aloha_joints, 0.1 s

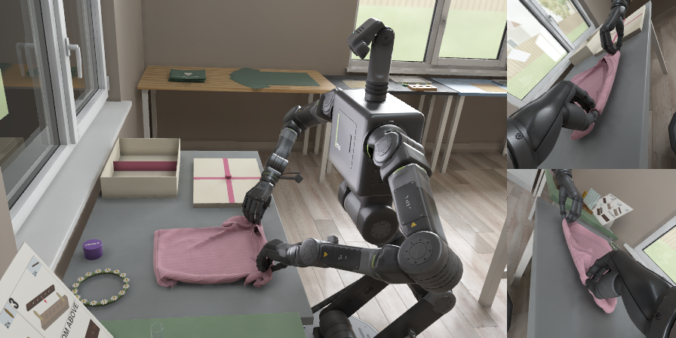R joints 25 63 -69 128 -162 21 -152, 307 -107 32, 20 28 -94, 54 77 34, 0, tips 16 46 122, 21 59 125, 4 57 125, -12 55 122, -28 58 109. L joints 30 72 -75 126 21 -10 29, 307 155 32, 19 -28 -94, -54 77 -34, 0, tips 16 -43 123, 21 -58 126, 4 -56 126, -13 -53 122, -28 -55 109. Torso joints 295. Base. Camera 555 1173 812, -16 -90 -41, -99 15 5
[0.532, 1.265, -1.315, 2.205, 0.369, -0.183, 0.500, 0.00, 0.016, -0.043, 0.123, 0.021, -0.058, 0.126, 0.004, -0.056, 0.126, -0.013, -0.053, 0.122, -0.028, -0.055, 0.109, 0.432, 1.108, -1.198, 2.238, -2.820, 0.372, -2.649, 0.00, 0.016, 0.046, 0.122, 0.021, 0.059, 0.125, 0.004, 0.057, 0.125, -0.012, 0.055, 0.122, -0.028, 0.058, 0.109, 0.295, 0.000, 0.000, 0.000]

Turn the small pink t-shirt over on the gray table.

[0.531, 1.266, -1.315, 2.207, 0.369, -0.183, 0.500, 0.13, 0.015, -0.032, 0.125, 0.021, -0.061, 0.126, 0.004, -0.060, 0.125, -0.013, -0.060, 0.122, -0.027, -0.061, 0.109, 0.431, 1.109, -1.198, 2.240, -2.820, 0.373, -2.648, 0.13, 0.014, 0.032, 0.125, 0.020, 0.060, 0.126, 0.004, 0.061, 0.126, -0.012, 0.061, 0.122, -0.028, 0.063, 0.109, 0.295, 0.000, 0.000, 0.000]
